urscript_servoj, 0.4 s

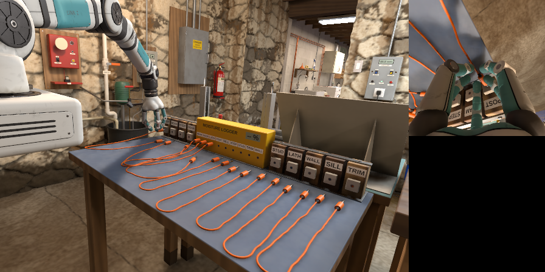R joints -34 69 49 -5 56 32, 688 410 819, 13 0 -99, 99 9 13, 29, tips 0 -22 146, 21 -7 146, 13 18 147, -13 18 147, -21 -7 146. Torso joints 664. Base. Camera 4 -519 1074, 72 65 -24, 68 -74 6
servoj([-0.6021, 1.1978, 0.8541, -0.0869, 0.9770, 0.5552])
rq_move(209)
set_thumb([0.000, -0.022, 0.146])
set_index([0.021, -0.007, 0.146])
set_middle([0.013, 0.018, 0.147])
set_ring([-0.013, 0.018, 0.147])
set_little([-0.021, -0.007, 0.146])
set_torso([0.664])
set_base([0.000, 0.000, 0.0000])

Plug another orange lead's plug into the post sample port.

servoj([-0.6110, 1.1992, 0.9010, -0.1115, 0.9125, 0.6234])
rq_move(231)
set_thumb([0.000, -0.015, 0.146])
set_index([0.014, -0.004, 0.146])
set_middle([0.009, 0.012, 0.147])
set_ring([-0.009, 0.012, 0.147])
set_little([-0.014, -0.004, 0.146])
set_base([0.000, 0.000, 0.0001])
